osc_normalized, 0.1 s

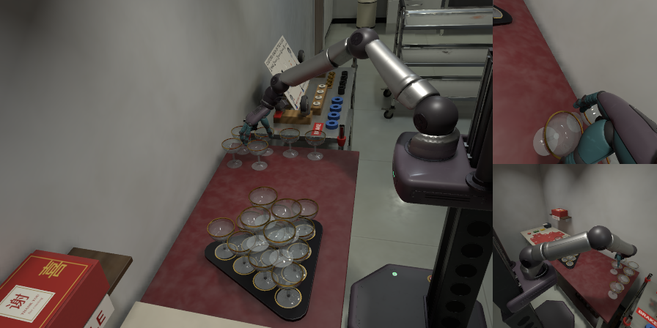R 658 -234 134, 0 0 -100, 83 56 0, 94, tips 15 -8 124, 24 101 126, 6 102 125, -10 40 67, -21 39 60. Base. Camera 242 1113 960, 28 -78 -56, -96 -27 -9

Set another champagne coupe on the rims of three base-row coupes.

[0.000, 0.002, -0.025, 0.000, 0.000, 0.000, -0.97, 0.000, 0.000, 0.000, 0.000, 0.000, 0.000, 0.000, 0.000, 0.000, 0.000, 0.000, 0.000, 0.000, 0.000, 0.000, 0.000, 0.000, 0.000]
